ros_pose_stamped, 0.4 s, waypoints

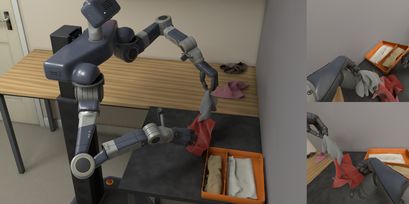R 441 -41 145, -10 76 -64, 99 15 4, 70, tips 15 4 124, 21 89 126, 4 89 125, -12 90 122, -27 91 108. L 515 159 276, 7 -20 -98, -97 23 -12, 0, tips 15 -45 121, 21 -57 125, 4 -55 124, -12 -51 121, -28 -53 110. Base. Camera 689 -1295 1129, -25 81 -54, 96 29 -1
right_pose: {position: {x: 0.4407, y: -0.0407, z: 0.1445}, orientation: {x: -0.583, y: -0.693, z: -0.288, w: 0.311}}
right_gripper: {position: 0.0704}
right_thumb: {thumb_x: 0.0146, thumb_y: 0.0036, thumb_z: 0.1239}
right_index: {index_x: 0.0213, index_y: 0.0890, index_z: 0.1256}
right_middle: {middle_x: 0.0036, middle_y: 0.0889, middle_z: 0.1248}
right_ring: {ring_x: -0.0122, ring_y: 0.0896, ring_z: 0.1219}
right_little: {little_x: -0.0275, little_y: 0.0911, little_z: 0.1084}
left_pose: {position: {x: 0.5148, y: 0.1589, z: 0.2760}, orientation: {x: 0.613, y: -0.783, z: 0.101, w: 0.032}}
left_gripper: {position: 0.0000}
left_thumb: {thumb_x: 0.0148, thumb_y: -0.0447, thumb_z: 0.1214}
left_index: {index_x: 0.0206, index_y: -0.0573, index_z: 0.1255}
left_middle: {middle_x: 0.0045, middle_y: -0.0553, middle_z: 0.1242}
left_ring: {ring_x: -0.0122, ring_y: -0.0508, ring_z: 0.1211}
left_little: {little_x: -0.0277, little_y: -0.0532, little_z: 0.1096}
base: {forward: 0.0000, left: 0.0000, turn_left: 0.000}

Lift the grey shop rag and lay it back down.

right_pose: {position: {x: 0.4471, y: -0.0307, z: 0.1220}, orientation: {x: -0.568, y: -0.682, z: -0.305, w: 0.346}}
right_gripper: {position: 0.0707}
right_thumb: {thumb_x: 0.0147, thumb_y: 0.0037, thumb_z: 0.1239}
right_index: {index_x: 0.0214, index_y: 0.0892, index_z: 0.1249}
right_middle: {middle_x: 0.0035, middle_y: 0.0890, middle_z: 0.1248}
right_ring: {ring_x: -0.0122, ring_y: 0.0898, ring_z: 0.1218}
right_little: {little_x: -0.0274, little_y: 0.0913, little_z: 0.1084}
left_pose: {position: {x: 0.5022, y: 0.1517, z: 0.3077}, orientation: {x: 0.622, y: -0.775, z: 0.109, w: 0.027}}
left_thumb: {thumb_x: 0.0170, thumb_y: -0.0586, thumb_z: 0.1154}
left_index: {index_x: 0.0199, index_y: -0.0451, index_z: 0.1209}
left_middle: {middle_x: 0.0047, middle_y: -0.0507, middle_z: 0.1222}
left_ring: {ring_x: -0.0122, ring_y: -0.0507, ring_z: 0.1211}
base: {forward: 0.0001, left: 0.0000, turn_left: 0.000}
